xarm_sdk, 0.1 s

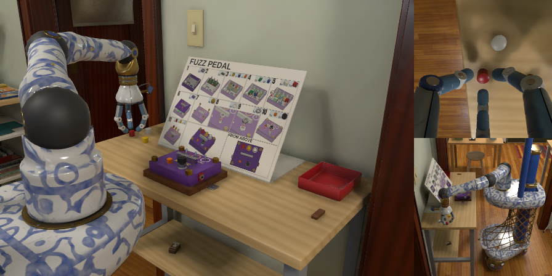R 534 371 31, 0 0 -100, -54 -84 0, 32, tips 0 -24 147, 21 12 147, -20 12 146. Base. Camera -272 -591 432, 74 58 -34, 62 -78 0
arm.set_servo_cartesian([533.6, 371.3, 30.5, 179.8, -0.1, -32.9])
arm.set_gripper_position(190)
arm.move_thumb(0.0, -24.3, 146.6)
arm.move_index(20.8, 11.8, 146.6)
arm.move_middle(-20.2, 11.7, 146.4)
base.move(0.0, 0.0, 0.0)

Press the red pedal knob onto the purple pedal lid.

arm.set_servo_cartesian([534.0, 371.1, 22.3, 179.9, -0.1, -32.9])
arm.set_gripper_position(191)
arm.move_index(20.9, 11.8, 146.6)
arm.move_middle(-20.1, 11.2, 146.1)
base.move(0.0, -0.1, 0.0)
